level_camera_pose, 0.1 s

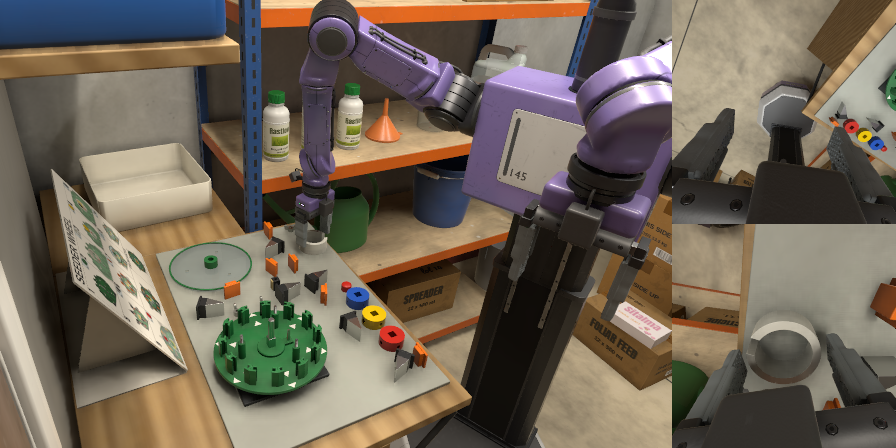R -10 721 1127, 0 100 0, -64 0 -77, 81. L 283 348 466, 0 100 0, -79 0 61, 94. Base. Camera 770, 4 52 85, 100 -7 0
R498680532500600500436500423081 L571587367500600500421500561094 B500500500

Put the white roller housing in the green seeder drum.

R498684532
